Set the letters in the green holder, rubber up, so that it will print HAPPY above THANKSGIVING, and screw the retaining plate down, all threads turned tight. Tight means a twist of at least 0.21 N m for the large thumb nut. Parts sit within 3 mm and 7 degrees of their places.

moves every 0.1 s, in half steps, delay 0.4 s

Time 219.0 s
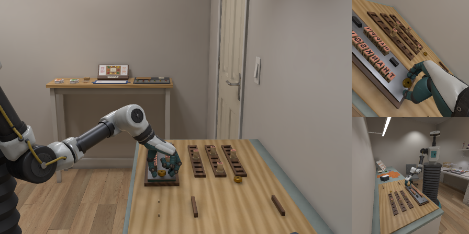C515 R494625538500600500595500530038t515520624i524574625m506574625r490540566l479539559e413592477

R495496541t505503500
R508496540t506506500
R490496524t505508499
R449498497t502507499
R433498474t500502499
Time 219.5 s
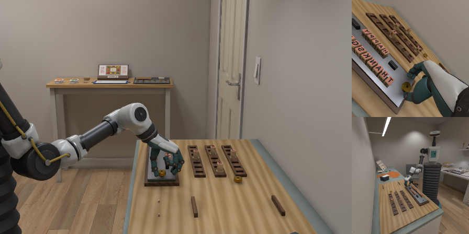C515 R495624542500600500595500530043t511515625i524573625m506573625r490540566l479539560e413591483

R462496460t498499500
R499494455
R513500447m499495499
R525500461m499492499
R546500490i499496500m499494499
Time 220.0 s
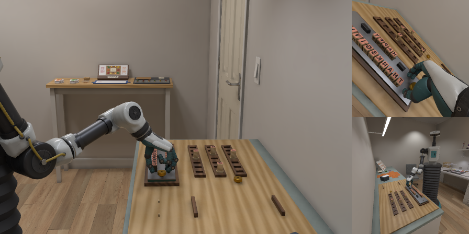C515 R488624543500600500595500530037t517522624i524573625m507575625r490540566l479539560e407593481

R546496518i499494500m500499500
R521494530i500499500m500501500
R494498533
R488496538
R496496538t505504500
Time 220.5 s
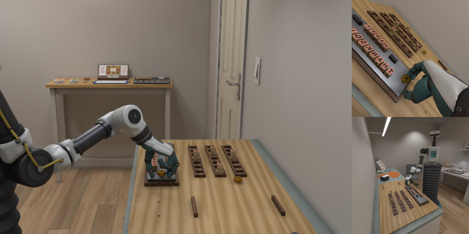C515 R494625536500600500595500530037t515521624i524574625m506572625r490540566l479539560e414592477

R508496540t506507500
R492496523t505508500
R449498497t502507500
R434500471t500502500
R463496459t498499500
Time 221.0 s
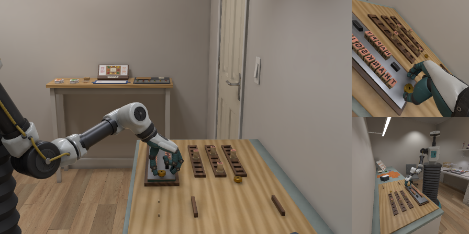C515 R494625543500600500595500530043t512515624i524573625m506573625r490540566l479539560e413591483

R499494455t498498500
R513498449t499498500
R525500461m499493499
R547500489m499494499
R546496518i499495500m500499500
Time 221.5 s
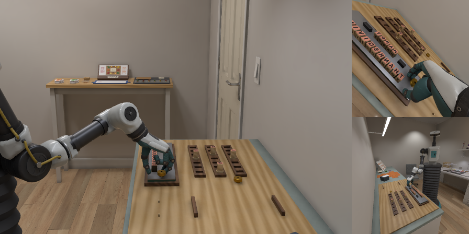C515 R488624542501600500595499530039t516522624i524573625m507578626r490540566l479539560e407594479

R521494530i500499500m500501500
R492498534
R488496538
R495496539t506505500
R509496537t506508500
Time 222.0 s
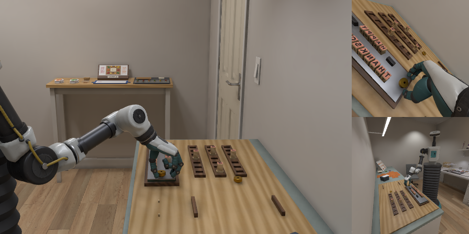C515 R496625537500600500595500530037t515521624i524573625m506572625r490540566l479539560e414592477

R494498522t504509499
R451498497t502507499
R433498474t499501500
R462494460t498498500
R499494455
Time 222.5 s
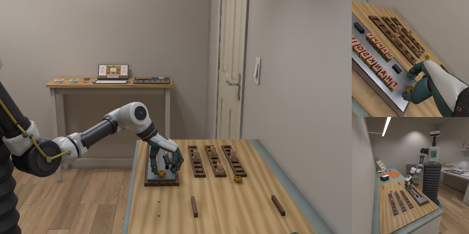C515 R496625546500600500595500530039t516519625i524573625m506573625r490540566l479539560e413590485

R513500447t499498500
R525500461m499493499
R546500490m500494499
R548496517i498495499m500499500
R521496530i499499500m500501500
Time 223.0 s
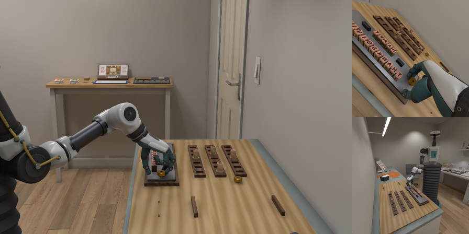C515 R488624539501600500595499530040t515521624i524574626m507578626r490540566l479539560e408594477

R492498534
R486498538
R496496538t506505500
R509496537t506507500
R494496522t505509500
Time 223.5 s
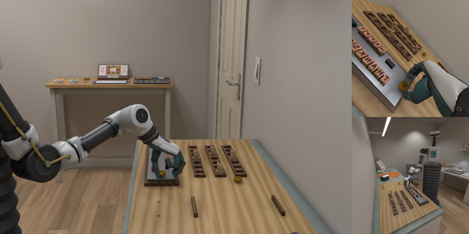C515 R496625538500600500595500530040t513517624i523573625m506572625r490540566l479539560e414592478

R449498497t502508500
R435498473t499502500
R462494460t498498500
R499494455
R512500450t499498500
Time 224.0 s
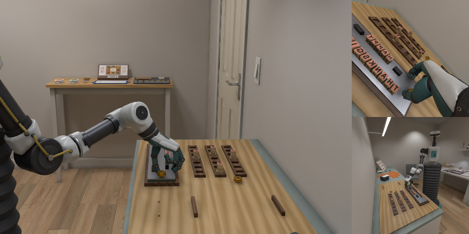C515 R494625546500600500595500530036t517522624i523573625m506573625r490540566l479539560e411591485

R525500461m499493499
R547500489m500495499
R548498517i500495499m500499500
R521496530i500499500m500501500
R492498534
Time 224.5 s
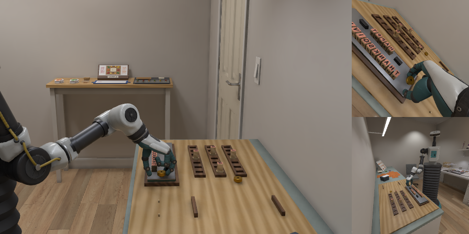C515 R489625537501600500595499530040t516521624i524577626m506575625r490540566l479539560e409594475

R487496536
R496496538t506505500
R510496539t507508500
R493496525t505509499
R449498497t502508499
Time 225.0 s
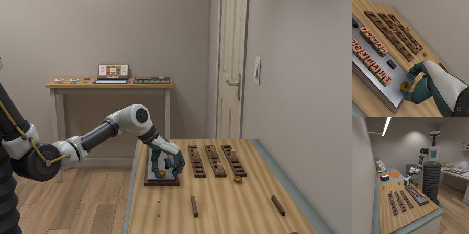C515 R495625540500600499595500530043t510515624i523573626m506573625r490540566l479539560e413591481

R432498472t499501500
R463494459t498498500
R499494455
R513500449
R515500468t499499500m499493499
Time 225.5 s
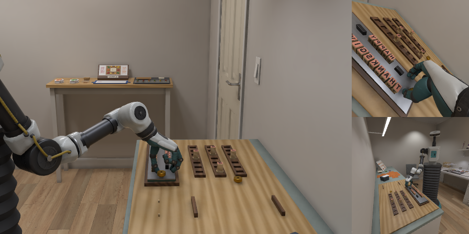C515 R492625546500600500595500530035t517523624i523573626m506573625r490540566l479539560e411591485

R517500504m500495499
R515498526i499494499m500499500
R508496525
Ri500499500m500501500
Ri500501500
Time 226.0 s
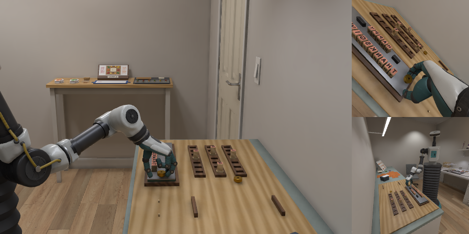C515 R490625536500600500595500530039t515521624i524577626m506573625r490540566l479539560e410594476

hold
hold
hold
hold
R501494493
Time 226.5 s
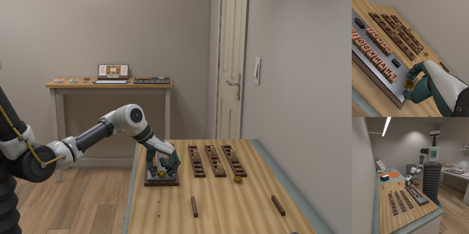C515 R492625540500600500595500530037t515520624i523573625m506573625r490540566l479539560e411593479

R507492486
R520494485
R527496491
R513496505
R493496520
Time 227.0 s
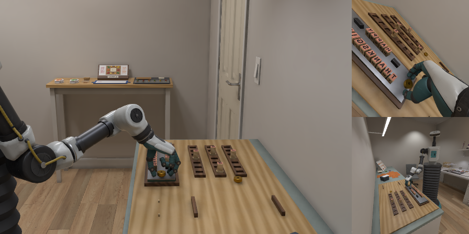C515 R493625539500600500595500530038t515520624i523573625m506573625r490540566l479539560e411593478

R483496533
R490496539t504503500
R502496540t506505500
R506496534t506508500
R472498512t504509500
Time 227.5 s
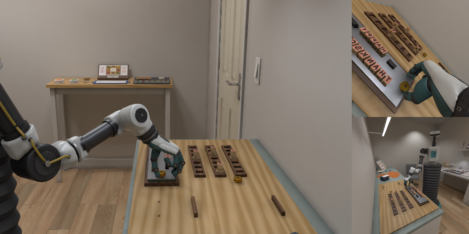C515 R495625540500600500595500530041t511517624i523573625m506573625r490540566l479539560e413592480

R436498486t501506500
R443498463t499500500
R482494456t498497500
R508496451t498497500
R515500453m499493499
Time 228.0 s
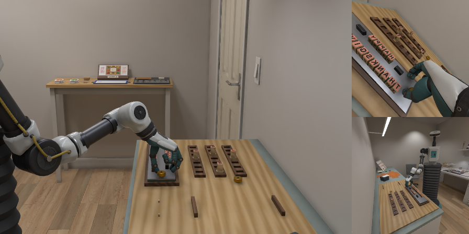C515 R492625546500600500595500530035t517523624i523573625m506573625r490540566l479539560e412590485

R535500475m499492499
R553498502i499494500m500497499
R537494526m500500499
R505496533i500499500m500501500
R487498536
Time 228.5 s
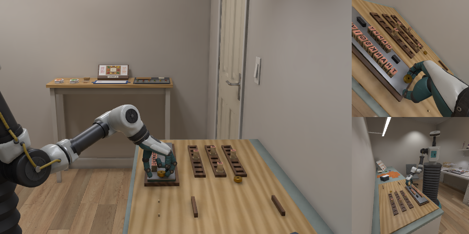C515 R491625535500600500595500530038t515521625i524576625m506573625r490540566l479539560e410594474

R492496538i500501500
R503496538t505505500
R507496532t505507499
R473498509t503508499
R436498486t501506499
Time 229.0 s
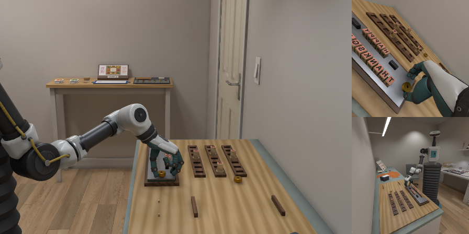C515 R494625542500600500595500530043t512515625i524573625m506573625r490540566l479539560e413591482

R444498465t499500500
R480494456
R508496451t498498501
R517500452
R535500475m499492498
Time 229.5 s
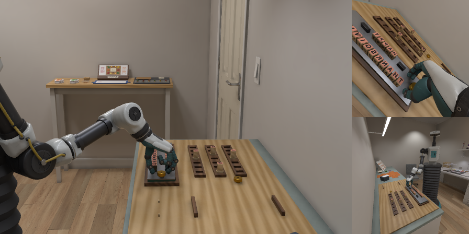C515 R487625543500600500595500530036t517523624i524573626m507575626r490540566l479539560e406593482

R553498502i499494499m500497499
R537494526m501500500
R507496532i500499500m500501501
R487498536
R490496539t504502499
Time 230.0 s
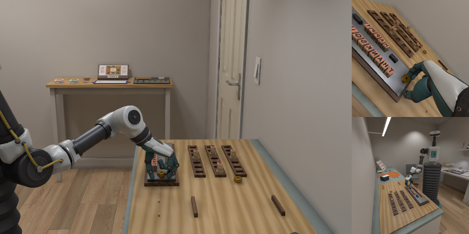C515 R494625536500600500595500530037t515521625i524574625m506572625r490540566l479539560e413593476

R501496539t507505499
R507496532t507507499
R473498509t504507499
R436498486t500504500
R444498465t498500501
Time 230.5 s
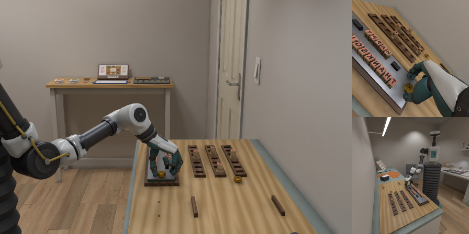C515 R494625543500600500595500530043t512515625i524573625m506573626r490540566l479539560e413591482

R482494456t498498501
R510496450t498498500
R514500451m499494498
R535500475m499493498
R551498503
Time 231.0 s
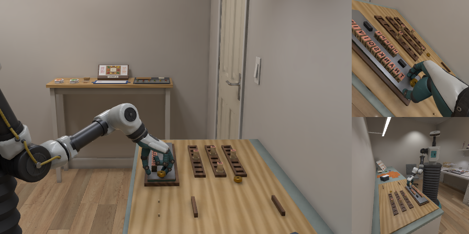C515 R487625541501600501595499530040t516521625i524573625m507579627r490540566l479539560e407594480

R537496526m501500500
R504496531m501501500
R487498536
R492496538t503503500
R503496538t505505500
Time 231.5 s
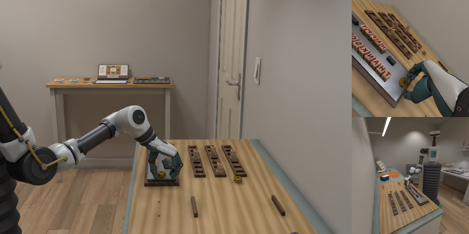C515 R496625537500600500595500530038t514519624i524573625m506572625r490540566l479539560e414592477

R507494532t506507500
R473496509t504509500
R436498486
R444498465t499500500
R482494458t498498500
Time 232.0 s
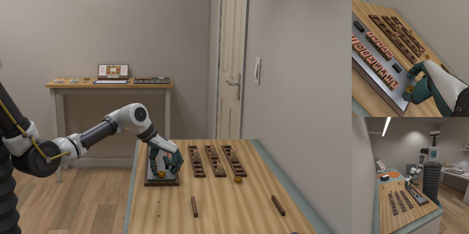C515 R495625545500600500595500530040t516518625i524573625m507573625r490540566l479539560e413590485

R510496450t498497500m499499500
R516500450m498493499
R535500475m498492499
R552498504m500497500
R537496526m500501500
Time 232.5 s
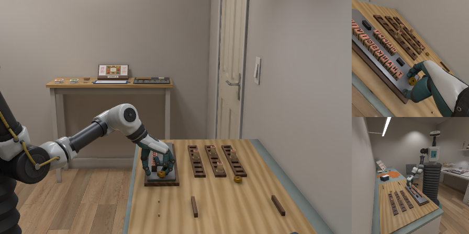C515 R488625539501600500595499530040t516521625i524574626m507579626r490540566l479539560e408594478

R506496530
R488498533
R492496538t503503500
R502496540t505506500
R506496534t505508499
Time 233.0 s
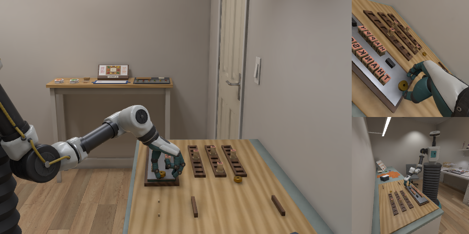C515 R496626539500600500595500530040t512518625i524573625m506573625r490540566l479539560e414592478

R473496509t503509499
R437498483
R444498465t499500500
R480496458t498498500
R508496451
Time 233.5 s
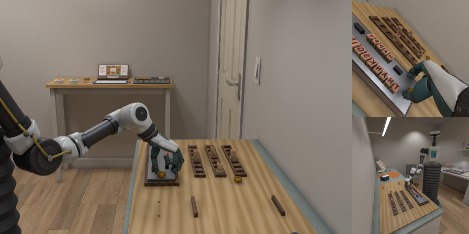C515 R495625546500600500595500530037t516521624i524573625m506574625r490540566l479539560e413590485

R517500452m500493499
R537500474m500492499
R553498502t500499500m500497499
R536496524i499497500m500501500
R504496531
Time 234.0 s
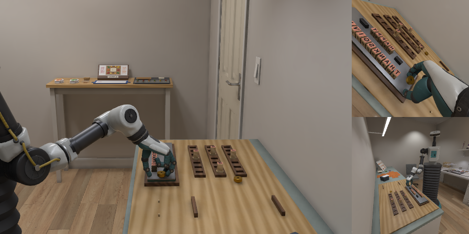C515 R489625537500600500595499530040t515521624i525578626m506575626r490540566l479539560e408594475

R487496536i500501500
R490496539i500501500
R502496540t506505501
R513496536t506508500
R513496521t503508500
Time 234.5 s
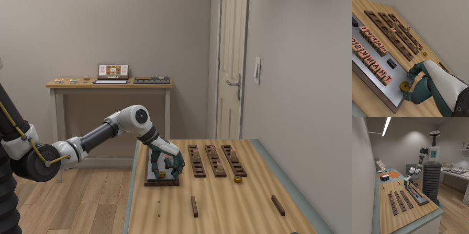C515 R495626540500600499595500530041t511516624i524572626m506573625r490540566l479539560e413592480

hold
Rt499500500
R496496500t498498500
hold
R476496495
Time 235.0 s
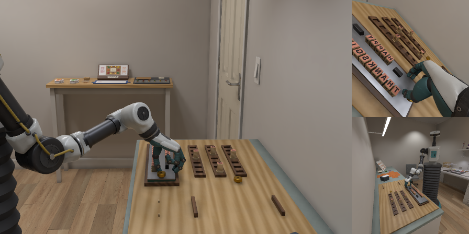C515 R497626547500600500595500530035t517523625i524573626m506573625r490540566l479539560e414589486

R438496482
R430498468
R464496461
R500496454
R513500449m499495499
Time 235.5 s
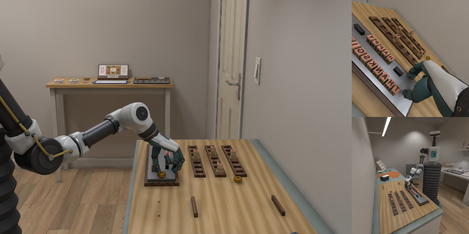C515 R492626545500600500595500530037t515521625i524573626m506573625r490540566l479539560e410591484

R514500466m499492498
R516498502m499494499
R515496526i499494499m500499500
R509496527i499495499m500501500
Ri500499500
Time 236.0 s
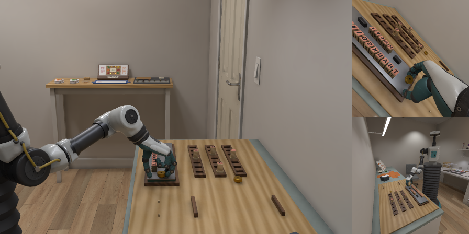C515 R490626536500600500595500530040t515521625i525578626m506574625r490540566l479539560e409594475

Ri500501500m500501500
hold
hold
R497496499
hold
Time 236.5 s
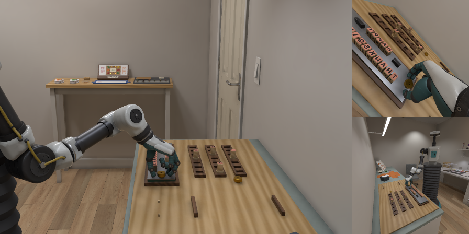C515 R492626540500600500595500530037t515521625i523572625m506573625r490540566l479539560e410593479

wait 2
R501496493
R508494488
R520494485
R527496493
R513498505
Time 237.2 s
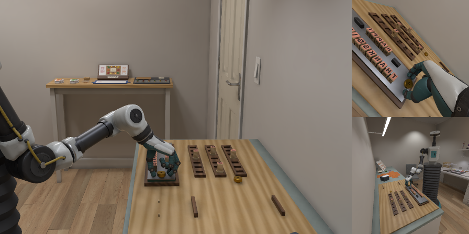C515 R492626540500600500595500530037t515521625i523573625m506573625r490540566l479539560e411593479

R494496522
R483496533
R490496539
R502496540t505505499
R506496534t505507499
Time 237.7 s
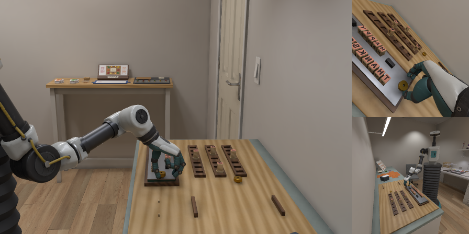C515 R496625538500600500595500530040t514518625i523573625m506573625r490540566l479539560e414592477

R472496510t503508499
R435496484t501505500
R444496465t499500500
R482494458t498498500
R510498450t498497500
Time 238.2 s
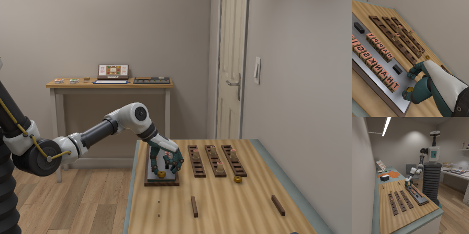C515 R495625546500600500595500530038t516520624i523573625m506573625r490540566l479539560e412591485

R514500451m498493498
R515500483m499491498
R518498516i499494500m500496500
R512496530i499494500m500500501
hold
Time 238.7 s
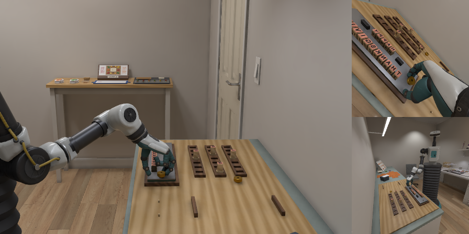C515 R489625538501600500595499530041t515521624i525577625m507577626r490540566l479539560e408594475

Ri500500499
Ri500501500m500501500
hold
hold
hold
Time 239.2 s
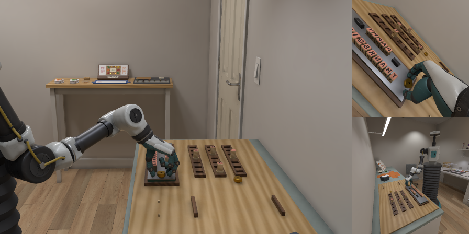C515 R492625540500600500595500530037t515520624i523572625m506572626r490540566l479539560e410593479

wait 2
R497496499t500505501i500494500m500494500
Rt500511501i500488500m500488500
Rt500512500i500489500m500488500
Rt500505499i500497499m500497499
Rt501515495i499493497m500494496r500500498l500500498
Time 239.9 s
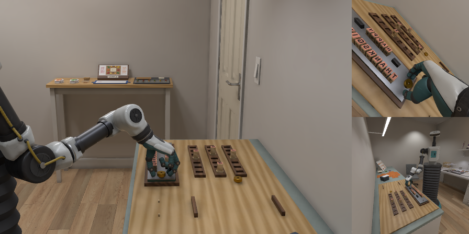C515 R492625540500600500595500530036t515521624i523572626m506572626r490540566l479539560e410593479

Rt503527489i498487495m500488493r500500497
R498496501500504500500t504533486i498484494m499485493r500500497l501500497
R498494501500522500500i497484494r500500497
R500494500500542500500t503532486i497483494m499484493r500500497l501501497
R500494500499554498500m500485494r500500497
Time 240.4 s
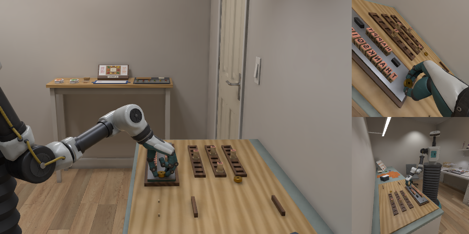C515 R492625539500600500595500530020t515529624i524564625m506564625r490540565l478539559e410593479

R500494500499558498500r500500497l500500498
R498494501500558500500t504533486r500501497l500500498
R499494498500558500500
R497494499500558500500t506531487r500501498l500501498
R497494497499556498500t506530487i497485494m500485493l500501498
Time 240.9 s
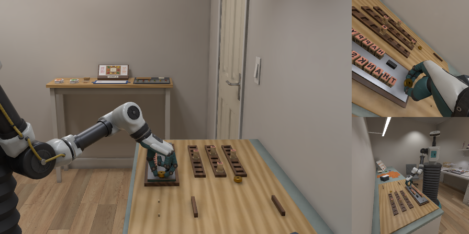C515 R492625540500600500600500498018t514530624i524563625m505563625r490540560l479540555e409591486

R497494497500538500500
Rt506529488i497486495m500486493r499501499l500501499
hold
hold
Rt504515496i499493498m499493498
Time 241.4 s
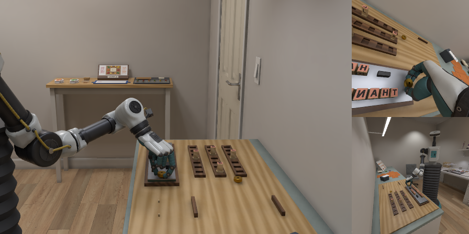C515 R492625540500600500590500457018t513530624i524563625m506564625r490541557l478541552e410588494

Rt499500500i500499500m499500500r501500500
Rt500498500i500502500m500502500
Rt500497500i500504500m500504500
Rt501494500i499507500m500507500r500499502l500499502
Rt502495500i499507500m500505500l500499503
Rt502497500i500503500r499499506l500499503
